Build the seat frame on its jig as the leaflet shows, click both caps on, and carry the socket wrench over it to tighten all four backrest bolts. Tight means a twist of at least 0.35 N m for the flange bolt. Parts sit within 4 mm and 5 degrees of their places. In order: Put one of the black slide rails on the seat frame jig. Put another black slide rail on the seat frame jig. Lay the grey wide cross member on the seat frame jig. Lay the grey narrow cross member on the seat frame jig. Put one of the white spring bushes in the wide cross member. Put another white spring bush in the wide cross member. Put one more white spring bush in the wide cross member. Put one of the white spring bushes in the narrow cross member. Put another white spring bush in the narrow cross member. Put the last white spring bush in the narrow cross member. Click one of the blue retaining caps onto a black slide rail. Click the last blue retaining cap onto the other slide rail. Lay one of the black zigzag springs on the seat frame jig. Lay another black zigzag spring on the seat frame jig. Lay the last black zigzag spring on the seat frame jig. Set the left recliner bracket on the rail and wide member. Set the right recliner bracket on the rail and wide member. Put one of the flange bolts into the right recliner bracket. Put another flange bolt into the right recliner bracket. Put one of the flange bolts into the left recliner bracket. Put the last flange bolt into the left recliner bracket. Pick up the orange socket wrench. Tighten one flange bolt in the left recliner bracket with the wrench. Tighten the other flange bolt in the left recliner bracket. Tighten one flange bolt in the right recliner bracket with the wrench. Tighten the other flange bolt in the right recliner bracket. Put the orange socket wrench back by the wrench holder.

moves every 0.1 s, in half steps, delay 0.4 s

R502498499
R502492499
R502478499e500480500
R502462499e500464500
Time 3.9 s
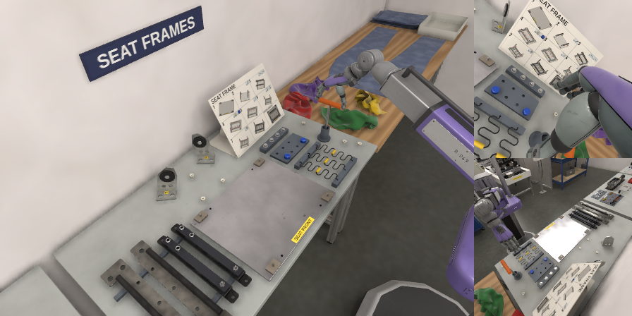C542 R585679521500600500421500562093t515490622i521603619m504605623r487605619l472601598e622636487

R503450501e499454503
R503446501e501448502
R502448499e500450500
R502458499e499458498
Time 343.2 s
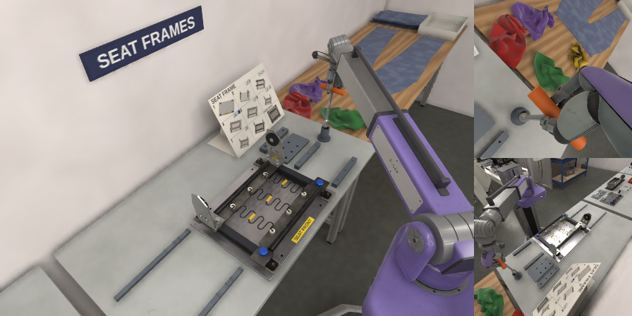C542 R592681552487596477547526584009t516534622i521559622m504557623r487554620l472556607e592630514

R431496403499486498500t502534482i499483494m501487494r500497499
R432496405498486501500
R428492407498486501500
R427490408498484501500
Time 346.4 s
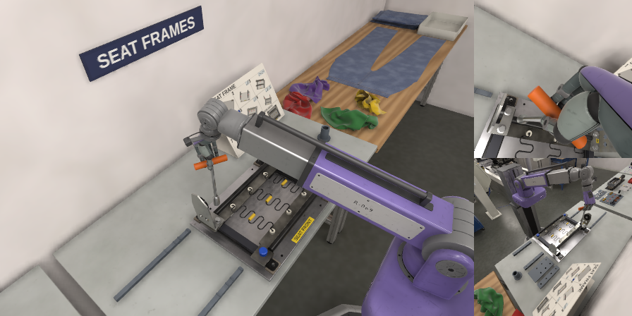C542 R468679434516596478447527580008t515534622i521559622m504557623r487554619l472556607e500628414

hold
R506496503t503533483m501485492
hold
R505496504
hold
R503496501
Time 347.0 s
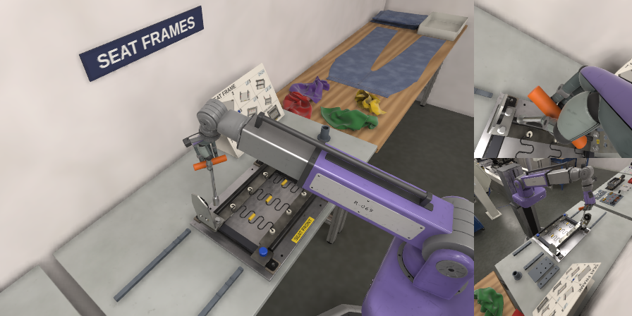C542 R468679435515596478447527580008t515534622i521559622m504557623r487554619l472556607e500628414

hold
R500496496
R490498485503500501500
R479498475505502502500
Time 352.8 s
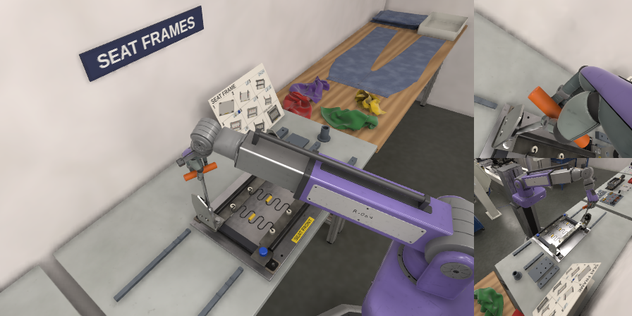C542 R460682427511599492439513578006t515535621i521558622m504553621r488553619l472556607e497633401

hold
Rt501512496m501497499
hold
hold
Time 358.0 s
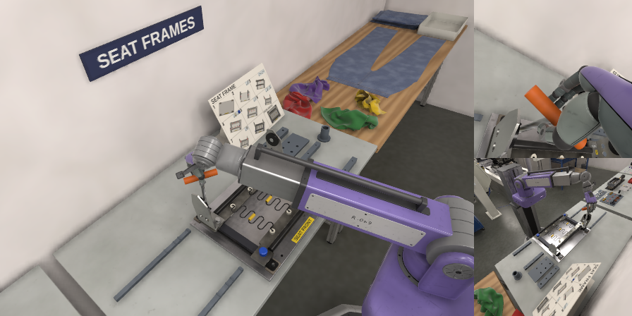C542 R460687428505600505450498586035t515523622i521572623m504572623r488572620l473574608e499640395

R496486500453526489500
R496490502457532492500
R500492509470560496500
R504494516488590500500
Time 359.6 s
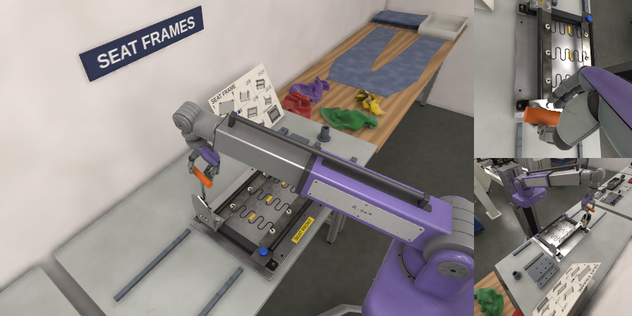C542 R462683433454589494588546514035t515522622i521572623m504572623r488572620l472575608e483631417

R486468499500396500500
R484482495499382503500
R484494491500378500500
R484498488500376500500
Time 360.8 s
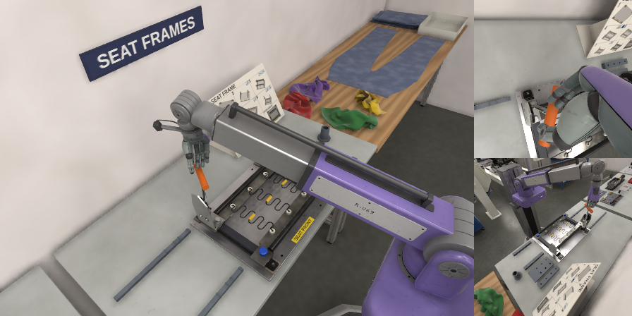C542 R458673427505589454490546588035t515523622i521572623m504572623r488573620l472575608e484622415

R519504489500392500500
R519514494500404500500
R514540497498432501500
R511560499498460501500
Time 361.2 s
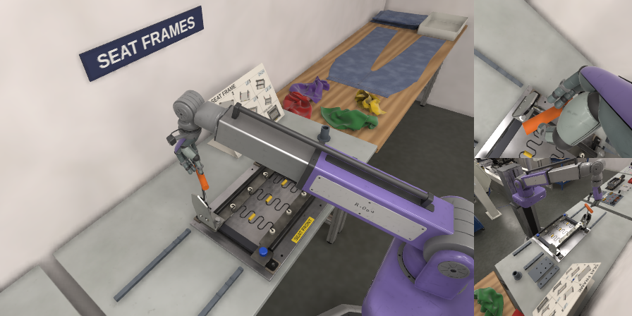C542 R460673424536589471431546556035t515523622i521572623m504572623r488573620l472575608e486622415

R507546501
R505518502500496500500
R503498501
hold
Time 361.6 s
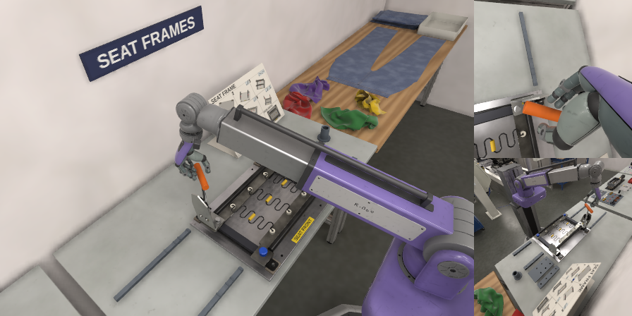C542 R463677423546589504412546492035t515523622i521572623m504572623r488573620l472575608e487625416

hold
hold
R495498503500546500500
R488498507500594500500
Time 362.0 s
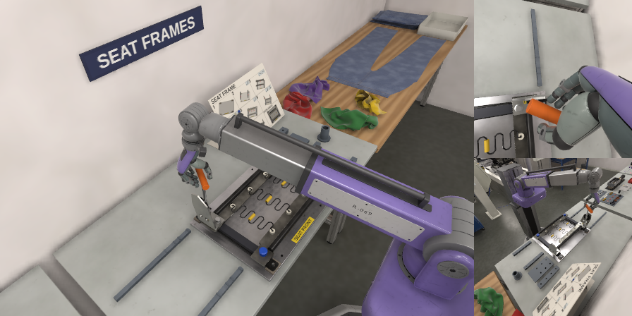C542 R464684423546589507412546486035t515523622i521572623m504572623r488573620l472575608e487631416

R483498511500620500500
R486498512500622500500
R489498517503622501500
R494498519503622501500
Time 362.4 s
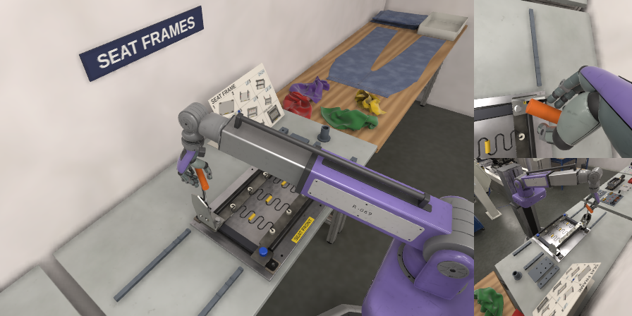C542 R463683423546589502412546495035t515523622i521572623m504572623r488573620l472575608e487631416

R498498522500622500500
R503498521500624500500
R507498521502622499500l501500500
R511498519502622499500
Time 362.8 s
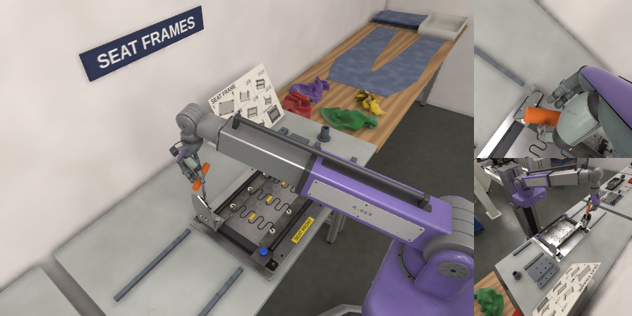C542 R460683424536588470432547556035t515522622i521572623m504572623r488573620l472575608e486631415

R516498516500620500500l500499500
R518498513500622500500
R522498511500624500500
R522498506500622500500
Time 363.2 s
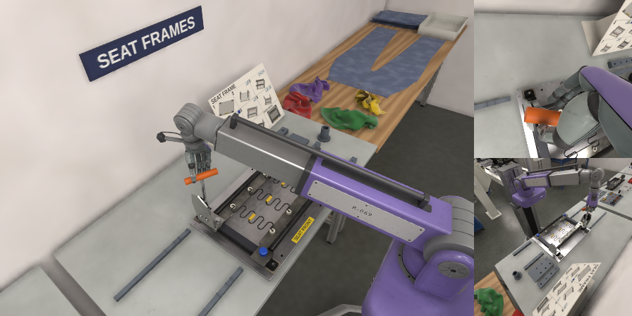C542 R458683427500589453499547589035t515522622i521572623m504572623r488573620l472575608e484631416

R524498503500622500500
R522494499499612498500l500499500
R513478499
R503462501499506498500
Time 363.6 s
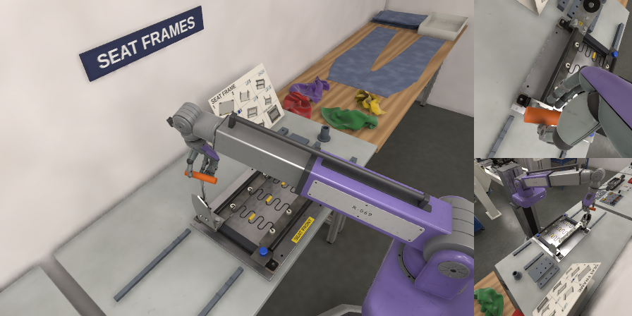C542 R459683431465589469566546559035t515522622i521572623m504572623r488573620l473575608e483631417

R495454503500452500500
R489456501500420500500l500501500
R484470500500396500500
R482484496500384500500
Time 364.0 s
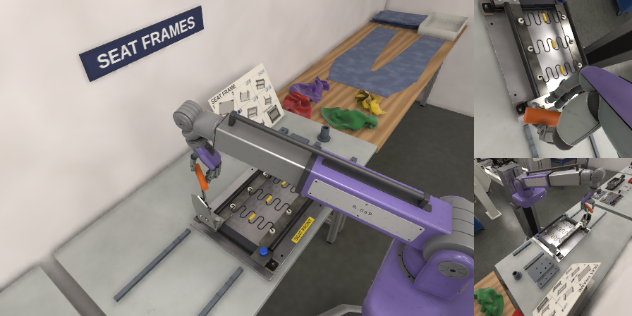C542 R463682433454589505588546492035t515522622i521572623m504572623r488573620l473574608e483629418

R485494493498378501500
R486496487498378501500
R489498483501376502500
R492498481501376502500
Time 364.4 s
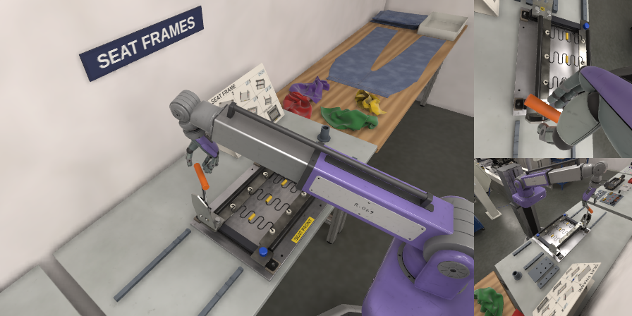C542 R460674432458589482582546535035t515523622i521572623m504572623r488573620l473575608e482623417

R497498479501376502500
R502498478499378503500
R506498478499376503500
R512498480498376501500
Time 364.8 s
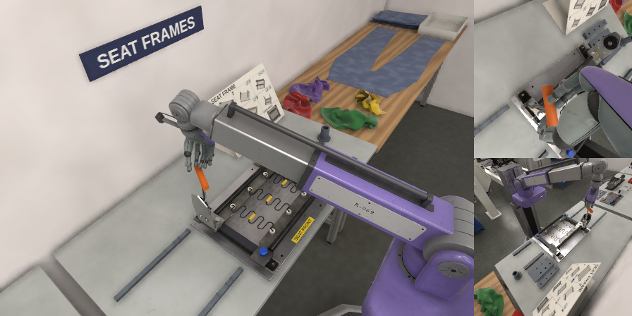C542 R458673429486589456527546584035t515523622i521572623m504572623r488573620l473575608e483622416

R515498482500378500500
R517500486500382500500
R519504489498392501500
R519514492498406501500
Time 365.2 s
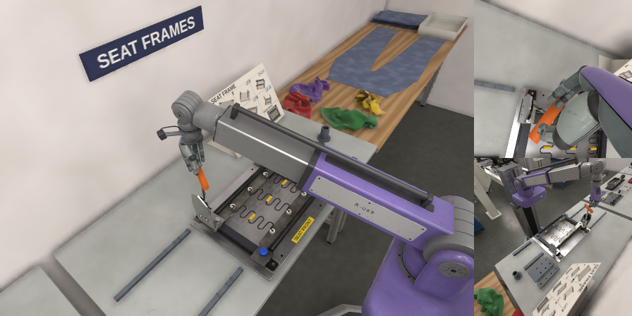C542 R459673425525589461452546575035t515523622i521572623m504572623r488573620l473575608e485622415

R516540496498434501500
R511560499500460500500
R507546501500482500500
hold
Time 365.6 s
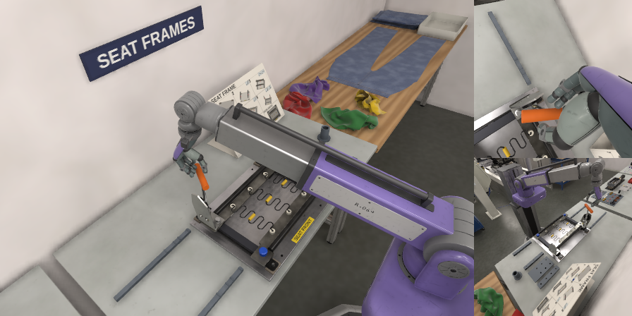C542 R462674423546589492413546515035t515523622i521572623m504572623r488573620l473575608e486623415

hold
hold
R493498504500550500500
R486498508498598501500
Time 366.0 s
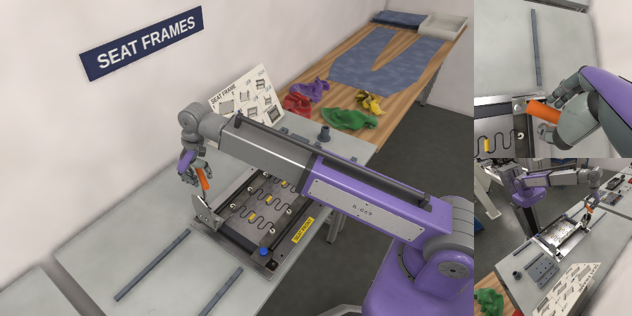C542 R464683423546589508413547486035t515523622i521572623m504572623r488573620l473575608e487631416

R483498511498622501500
R487496514501622502500
R491496516503624501500
R494498519502622499500
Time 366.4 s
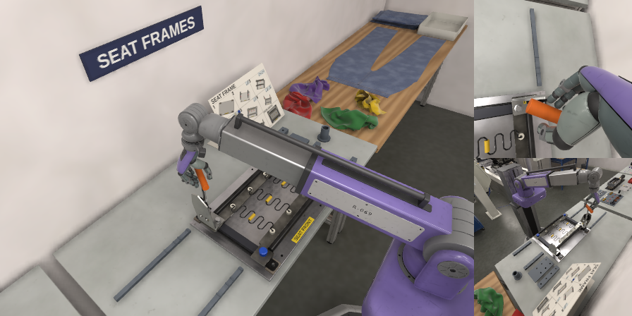C542 R464684423546589507412546487035t515523622i521572623m504572623r488573620l473575608e487631416

R498498522500622500500l499499500
R503498521500622500500
R507498521500624500500
R511498519502624499500l500498500
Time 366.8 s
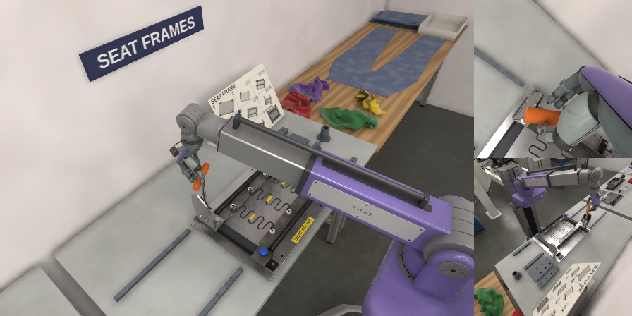C542 R459683424532589467438546564035t515522622i521572623m504572623r488573620l473575607e486631415

R514498517502624499500l500497500
R518498513500622500500
R522498511500620500500
R523498508500620500500l500499500
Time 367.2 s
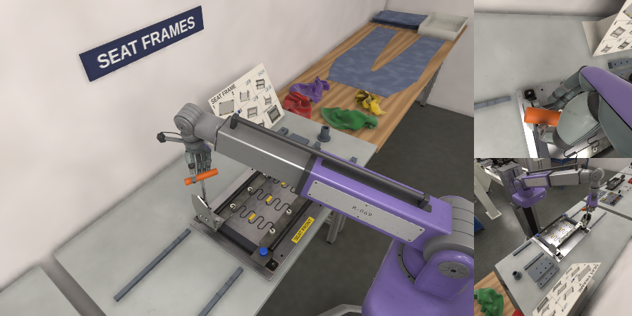C542 R458683428496588454508547588035t515522622i521572623m504572623r488573620l472575607e484631416

R524498503499622498500
R522494499499614498500l501499500
R513480499
R503462501500504500500l501498500
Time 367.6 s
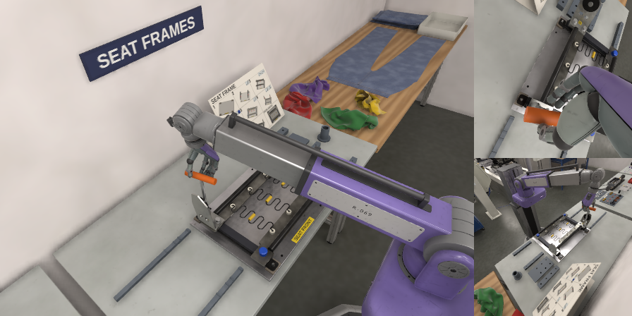C542 R460683431462589474572546551035t515522622i521572623m504572623r488573620l472573607e483631417

R494454501500452500500l500499500
R489456501500420500500l500501500
R484470500500396500500
R482484496500384500500
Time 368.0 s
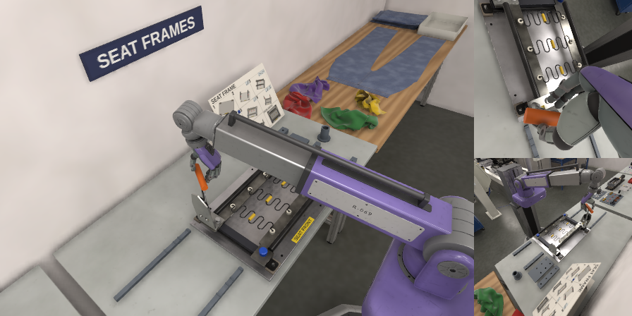C542 R463682433454589505588546492035t515522622i521572623m504572623r488573620l473572607e483630418

R484494491500378500500
R486496487500376500500
R490498485501378502500
R492498481499376503500
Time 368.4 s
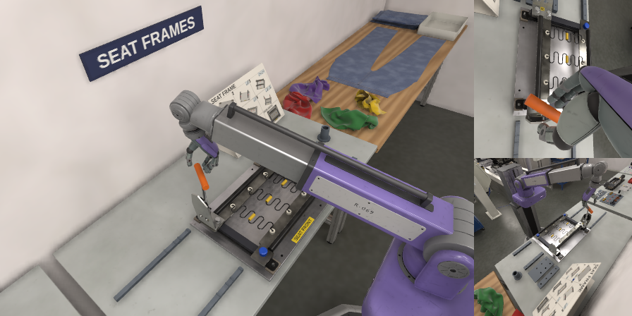C542 R460674432458589483582546534035t515523622i521572623m504572623r488573620l474572607e482623417

R497498479498378501500
R502498478500376500500
R506500478501376502500
R511498478499378503500
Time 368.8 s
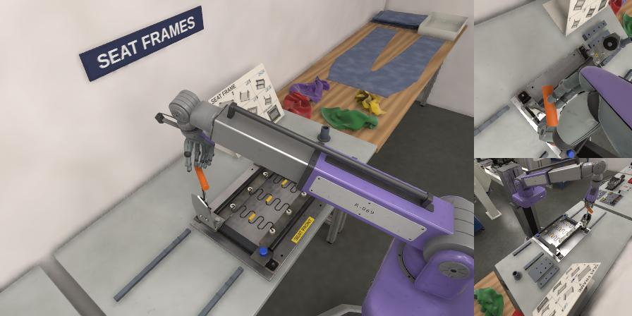C542 R458674429486589456527546585035t515523622i521572623m504572623r488573620l474573607e483622416

R515498482498380501500
R517498486498380501500
R519504489498390501500
R519514494498404501500
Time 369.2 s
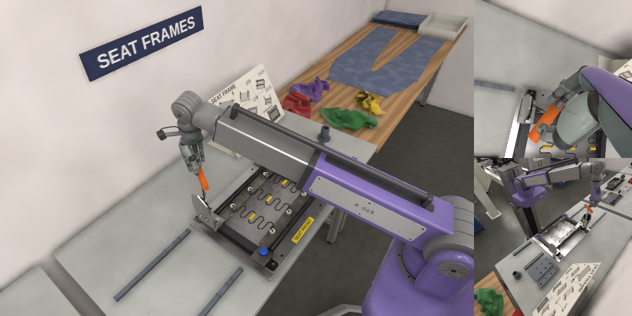C542 R459674425525589461453546575035t515523622i521572623m504572623r488573620l474573607e485622415

R517540498500434500500
R511560499500460500500
R506546499
R503518501500494500500
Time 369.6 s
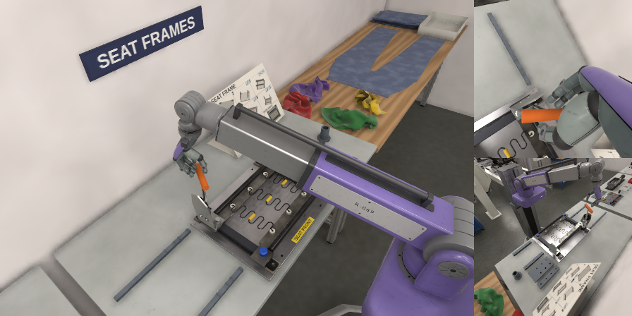C542 R462674423545589492413546516035t515523622i521572623m504572623r488573620l474573607e486623416

hold
hold
hold
R495496503498550501500
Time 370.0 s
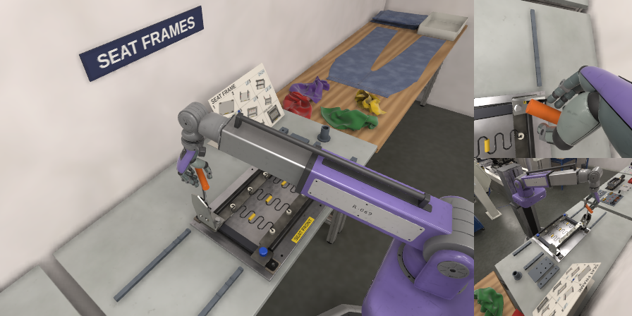C542 R464684423546589507413546486035t515523622i521572623m504572623r488573620l474573607e487631416

R488496507498598501500
R485498510500622500500
R487498514501622502500
R491498516501622502500l499500500
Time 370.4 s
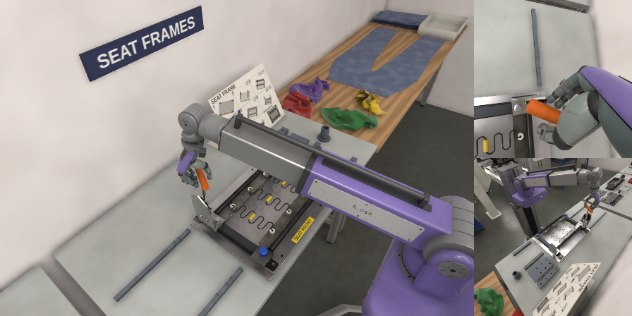C542 R464684423546589508413546485035t515523622i521572623m504572623r488573620l474573607e487631416

R494498519501622502500
R498498522502622499500
R503498521502622499500
R507498521500622500500
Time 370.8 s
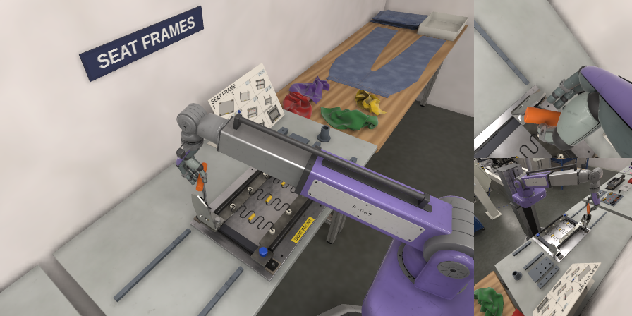C542 R460684423538589474426546549035t515522622i521572623m504572623r488573620l474573607e486631415

R511498519500624500500
R516498516500624500500
R518498513500622500500
R522498511500622500500
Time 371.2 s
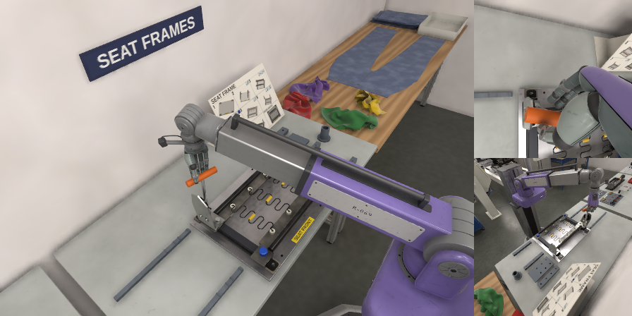C542 R458684427505589454489546588035t515522622i521572623m504572623r488573620l473573607e485631415

R522498506499622498500l500498500
R524498503499622498500l500497500
R522496499499612498500l500497500
R513480499l500496500
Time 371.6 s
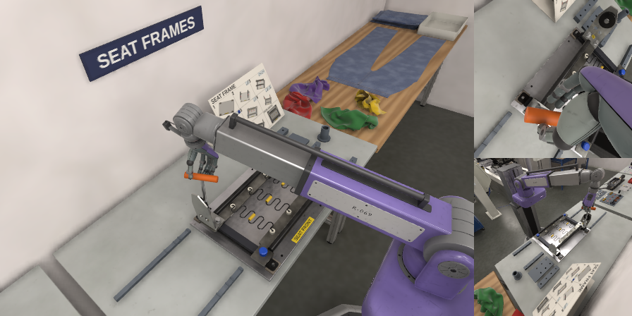C542 R459684431468589466560546565035t515522622i521572623m504572623r488573620l473573607e484631416

R503462501500506500500l500496500
R493452504500452500500l500499501
R488454502500420500500l500503500
R484470500500396500500
